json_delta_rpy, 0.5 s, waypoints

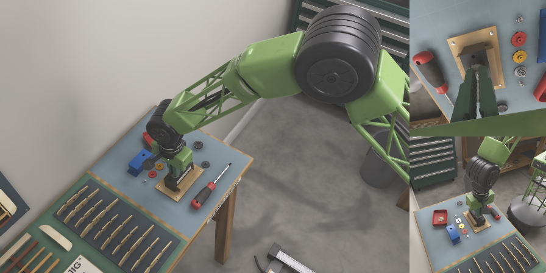R 919 8 918, 0 0 -100, 97 -23 0, 6. Base. Camera 599 541 1886, 24 -57 -79, -93 -37 -1

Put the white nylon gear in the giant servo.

{"arm": {"position": {"x": 0.0, "y": 0.0, "z": -1.0}, "grip": 0.21}, "base": {"forward": -0.1, "left": 0.1, "turn_left": 0.0}}
